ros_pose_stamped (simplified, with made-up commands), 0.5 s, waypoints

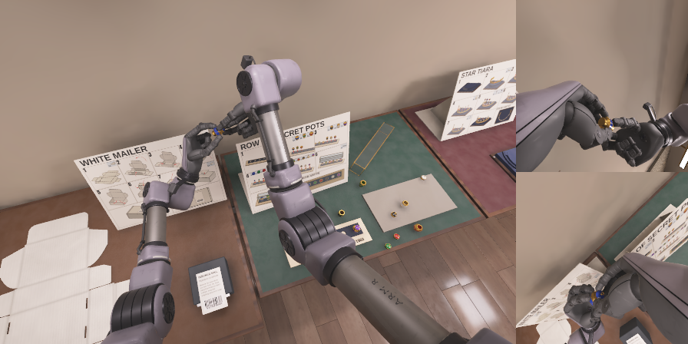R 658 -55 379, 3 88 -47, 36 -44 -82, 11, tips 14 34 124, 22 61 125, 5 60 125, -12 43 56, -28 41 51. L 657 -30 365, 1 -90 43, -92 -17 -34, 16, tips 15 -31 124, 22 -63 126, 5 -61 125, -12 -43 56, -28 -40 51. Base. Head -17 60. Camera 223 -20 877, 47 -15 -87, -30 -96 0
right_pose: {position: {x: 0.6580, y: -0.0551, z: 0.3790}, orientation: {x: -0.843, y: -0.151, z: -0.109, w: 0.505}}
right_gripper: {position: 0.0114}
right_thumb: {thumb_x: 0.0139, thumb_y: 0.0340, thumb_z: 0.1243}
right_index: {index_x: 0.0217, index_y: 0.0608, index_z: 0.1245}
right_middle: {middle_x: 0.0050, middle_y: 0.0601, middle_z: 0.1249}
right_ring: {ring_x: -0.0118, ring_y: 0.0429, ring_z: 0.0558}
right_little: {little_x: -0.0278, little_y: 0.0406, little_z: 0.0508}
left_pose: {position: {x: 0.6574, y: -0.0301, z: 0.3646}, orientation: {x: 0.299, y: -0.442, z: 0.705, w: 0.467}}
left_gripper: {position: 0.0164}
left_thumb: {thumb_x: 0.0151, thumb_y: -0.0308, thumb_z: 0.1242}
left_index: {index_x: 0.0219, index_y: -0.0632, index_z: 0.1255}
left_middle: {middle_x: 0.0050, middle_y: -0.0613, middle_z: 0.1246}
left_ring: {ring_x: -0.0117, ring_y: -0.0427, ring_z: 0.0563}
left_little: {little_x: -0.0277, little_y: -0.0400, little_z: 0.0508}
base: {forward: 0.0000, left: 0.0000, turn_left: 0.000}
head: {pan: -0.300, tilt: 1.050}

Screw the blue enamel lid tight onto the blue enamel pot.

right_pose: {position: {x: 0.6585, y: -0.0550, z: 0.3791}, orientation: {x: -0.843, y: -0.150, z: -0.108, w: 0.505}}
right_gripper: {position: 0.0000}
right_thumb: {thumb_x: 0.0189, thumb_y: 0.0490, thumb_z: 0.1193}
right_index: {index_x: 0.0213, index_y: 0.0530, index_z: 0.1219}
right_middle: {middle_x: 0.0050, middle_y: 0.0538, middle_z: 0.1219}
right_ring: {ring_x: -0.0118, ring_y: 0.0430, ring_z: 0.0557}
right_little: {little_x: -0.0277, little_y: 0.0407, little_z: 0.0508}
left_pose: {position: {x: 0.6571, y: -0.0301, z: 0.3650}, orientation: {x: 0.298, y: -0.442, z: 0.706, w: 0.467}}
left_gripper: {position: 0.0199}
left_thumb: {thumb_x: 0.0151, thumb_y: -0.0297, thumb_z: 0.1242}
left_index: {index_x: 0.0220, index_y: -0.0652, index_z: 0.1255}
left_middle: {middle_x: 0.0050, middle_y: -0.0623, middle_z: 0.1246}
left_ring: {ring_x: -0.0116, ring_y: -0.0426, ring_z: 0.0571}
left_little: {little_x: -0.0276, little_y: -0.0401, little_z: 0.0511}
base: {forward: 0.0000, left: 0.0001, turn_left: 0.000}
